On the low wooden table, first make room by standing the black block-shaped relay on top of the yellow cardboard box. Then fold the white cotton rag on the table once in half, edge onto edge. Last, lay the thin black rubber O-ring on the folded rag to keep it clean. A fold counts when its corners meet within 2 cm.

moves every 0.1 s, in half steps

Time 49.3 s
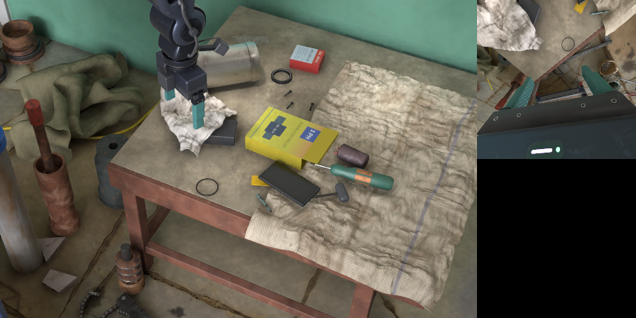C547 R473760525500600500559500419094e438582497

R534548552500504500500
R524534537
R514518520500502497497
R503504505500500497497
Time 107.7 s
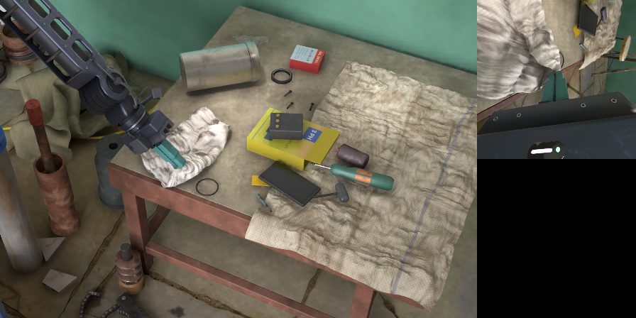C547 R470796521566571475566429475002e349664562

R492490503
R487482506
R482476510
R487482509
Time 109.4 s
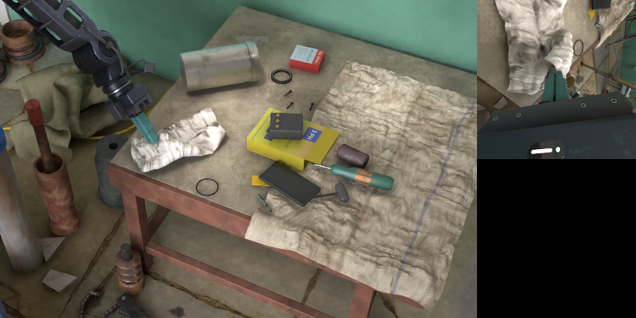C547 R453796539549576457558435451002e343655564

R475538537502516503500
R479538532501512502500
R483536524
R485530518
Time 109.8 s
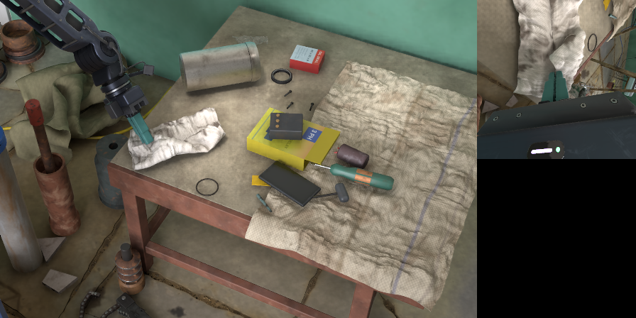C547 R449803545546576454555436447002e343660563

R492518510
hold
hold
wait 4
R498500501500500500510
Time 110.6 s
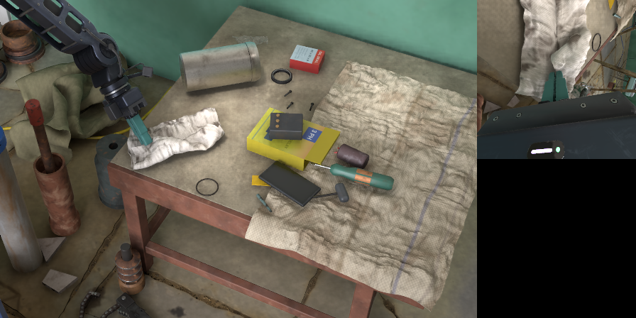C547 R448804545546577455555436447002e343662563

R498500501500500500507
hold
hold
hold
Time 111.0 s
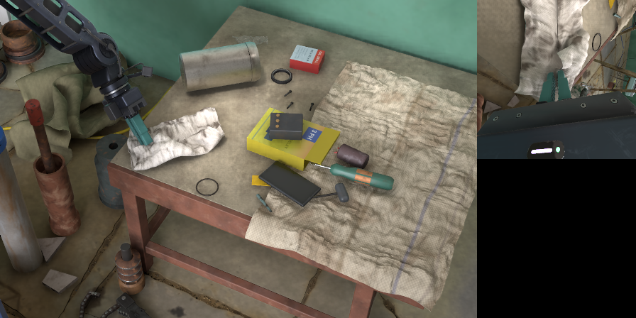C547 R448805546546577455555436447007e343663563

hold
R500498500500500500505
hold
hold
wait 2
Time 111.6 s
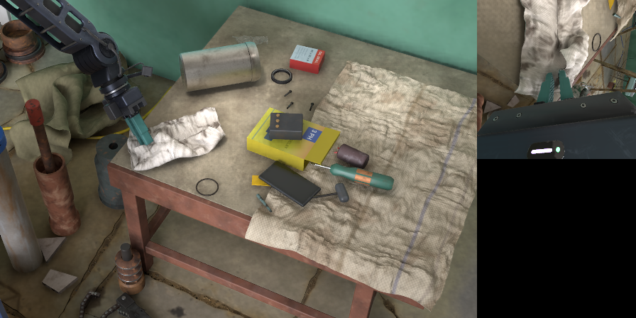C547 R448804546546577455555436447012e343662563

hold
R495492503
R486478512
R477458523503502500507
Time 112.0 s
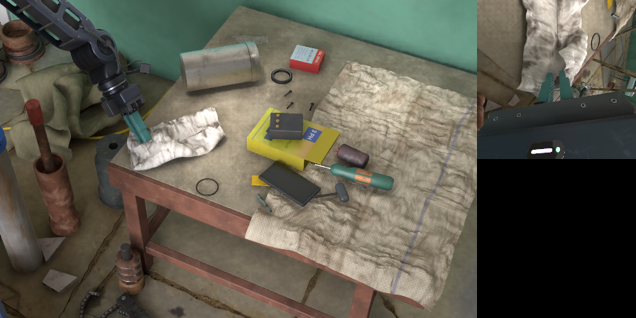C547 R447802547546577455555436447012e342661563

R470440531505502504500
R475434527511506509518
R489442512520508518500
R507454495526512523524
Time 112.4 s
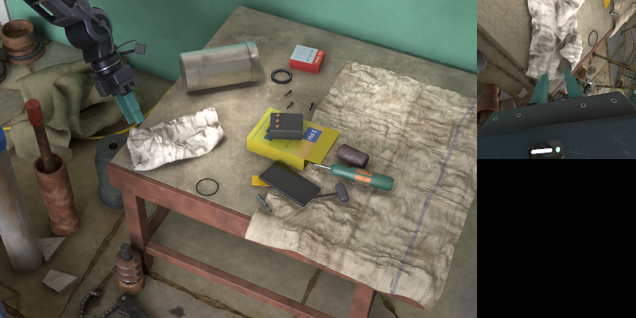C547 R443791551538583460557445439039e344645564

R515464487530512528500
R520470486530514528508
R524474486531514527500
R525478487533514526505e684398427
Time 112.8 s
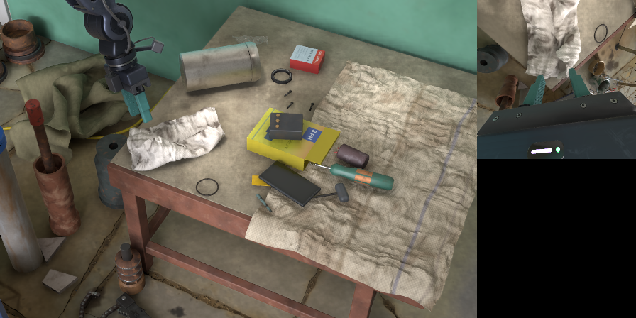C547 R447786548521595475559468426053e374621557

R527480486533514526500e683412413
R529484489533514523504e678428402
R532488490532514521500e674444390
R533490491531514520503e669458379
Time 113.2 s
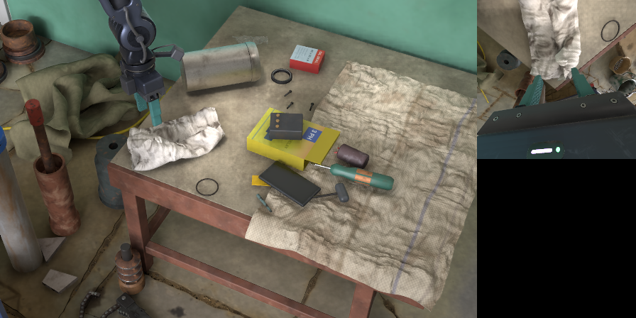C547 R452783546506600494554492417059e406607540

R533490491531514520500e665470369
R532490490531514520503e658480360
R532492490531512520500e649492351
R530492491530512518500e635502351
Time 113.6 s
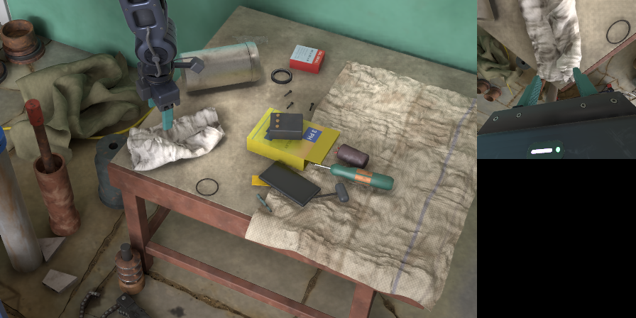C547 R458781544494599513547514413062e434603516

R527492493526510516500e613510365
R521494495519508513500e584514390
Re549510431
R504498499505502504500e523506469
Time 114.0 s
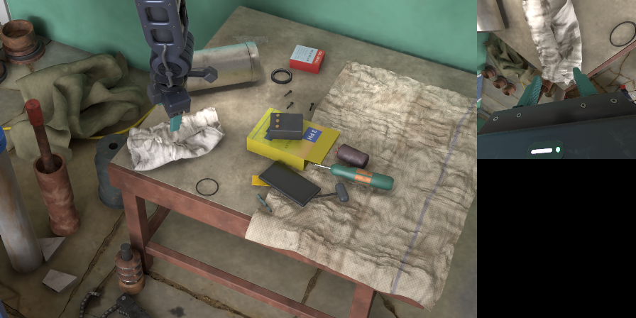C547 R462780544488596524542527413062e451604495

Re506502491
hold
hold
R509516509493496497492
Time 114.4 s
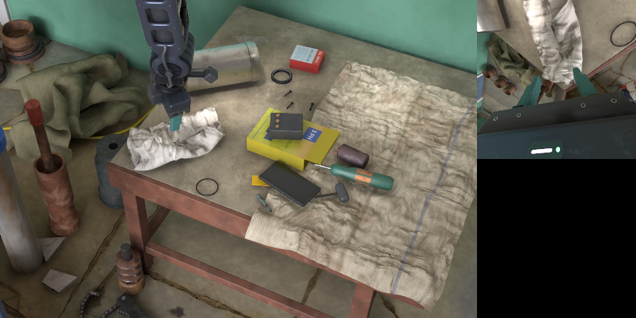C547 R462780544488596525541527413062e451604494

R518534519487492492479
R525548532479488488500
R532552531475488486468
R533554536475488486500
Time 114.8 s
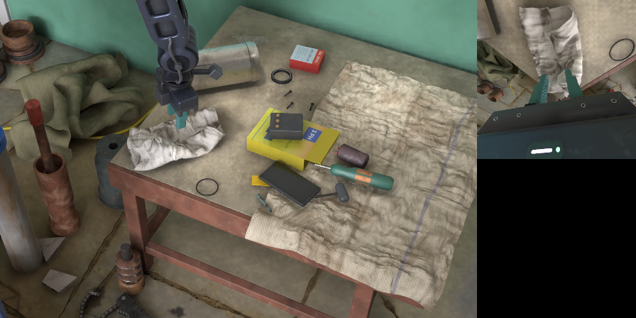C547 R467789549493599512549513414030e440611514

R532558531478488486493
R524560524482490488500e422580594
R517562517487492492500
R510560510
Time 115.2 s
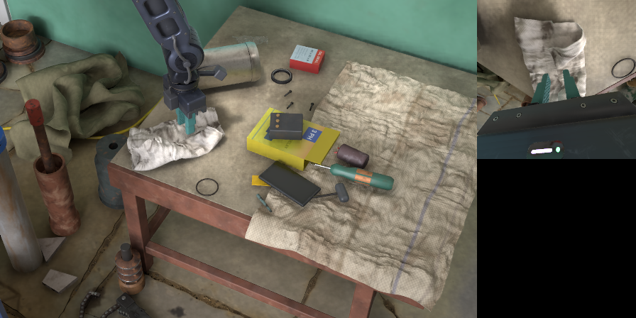C547 R471800553499600501555501416026e425625532

R504552502498498497500
R500540500
R498528501
hold
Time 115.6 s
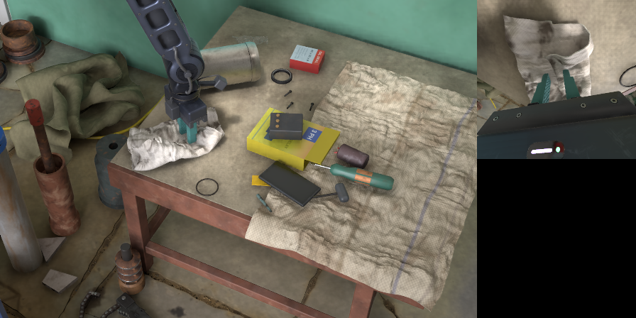C547 R471807553500600500555500417026e425633534

R500506500
hold
R500500500500500500497
hold
hold
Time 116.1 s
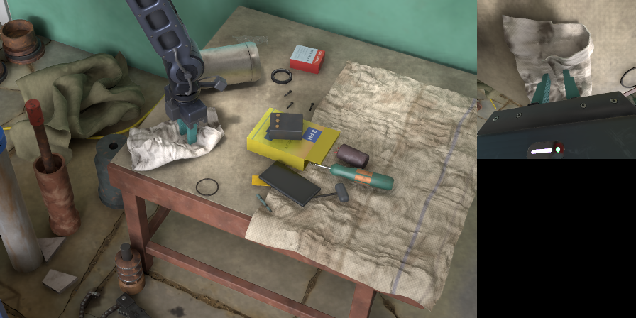C547 R471808553500600500555500417026e425634534

hold
hold
hold
R500500500500500500492
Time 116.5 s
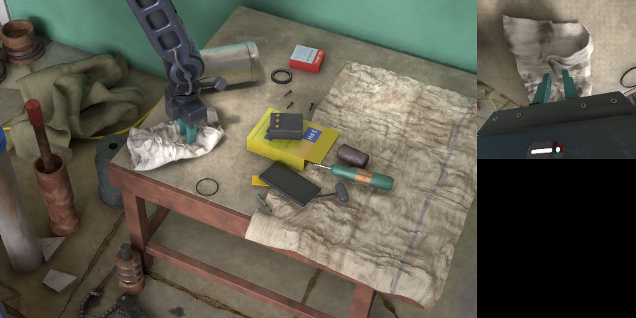C547 R471808553500600500555500417015e425634534

hold
hold
hold
R500500500500500500494
hold
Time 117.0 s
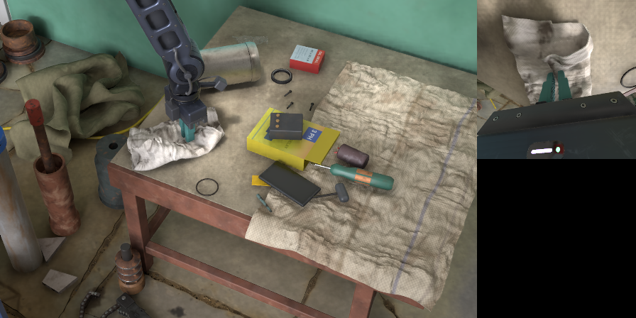C547 R471808553500600500555500417008e425634534

hold
hold
hold
hold
hold
hold
hold
hold
hold
hold
hold
hold
hold
hold
hold
hold
hold
hold
hold
hold
hold
hold
hold
hold
hold
hold
hold
hold
hold
hold
hold
hold
hold
hold
hold
hold
hold
hold
hold
hold
hold
hold
hold
hold
hold
hold
hold
hold
R500500500500500500495
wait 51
R499494498
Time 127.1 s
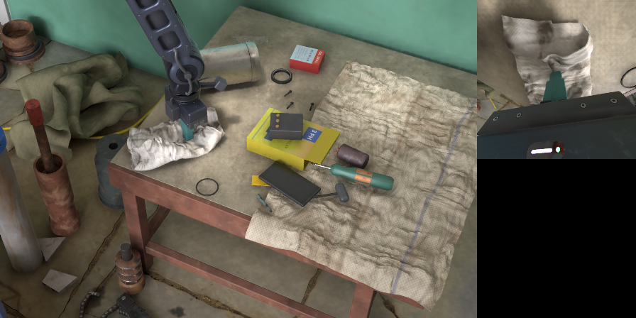C547 R471808553500600500555500416000e425634534

R500488500
R502476499
R503464498
R507452495
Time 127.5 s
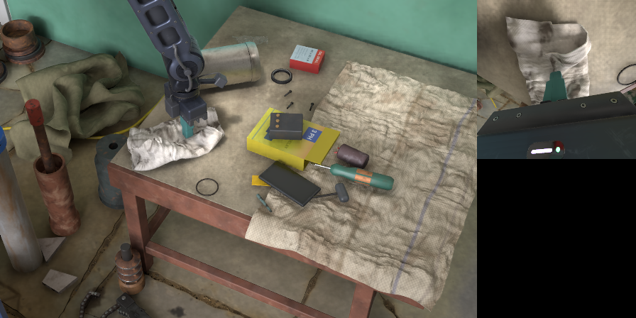C547 R471804553500600500555500417000e425630533

R509444496
R511446495
R511452495
R508466497
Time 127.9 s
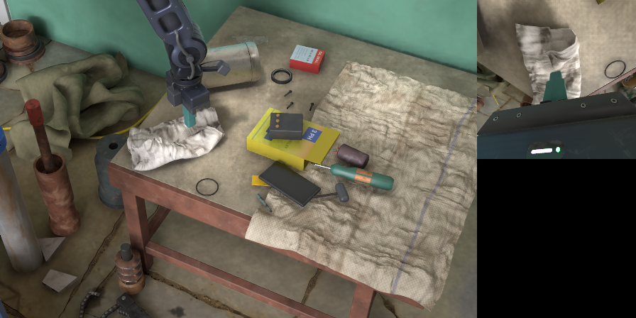C547 R473794552500600500555500417000e425622532

hold
R502494499
hold
hold
